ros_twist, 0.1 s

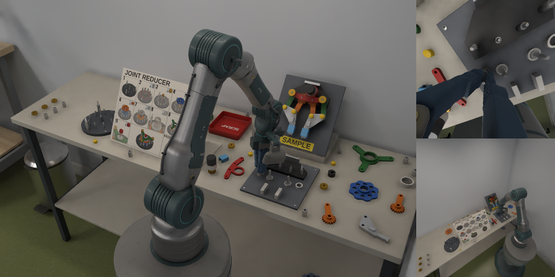R 461 16 890, -5 3 -100, -55 -84 0, 6. Base. Camera -535 -681 1911, 59 56 -59, 66 -75 -5

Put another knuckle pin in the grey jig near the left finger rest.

twist: {linear: {x: -0.001, y: 0.000, z: -0.021}, angular: {x: 0.00, y: 0.00, z: 0.00}}
gripper: {position: 0.000}
cmd_vel: {linear: {x: 0.000, y: 0.000}, angular: {z: 0.00}}
